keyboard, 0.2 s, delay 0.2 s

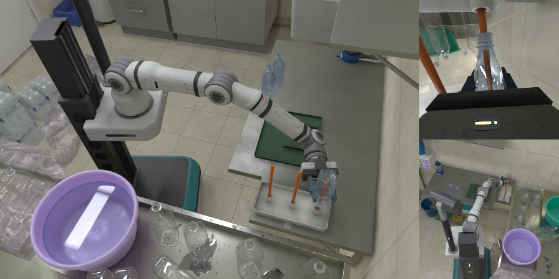R 281 980 534, -2 1 -100, 100 0 -2, 49. Camera 1892, -6 78 63, 100 8 0

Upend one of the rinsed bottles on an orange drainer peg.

> z12
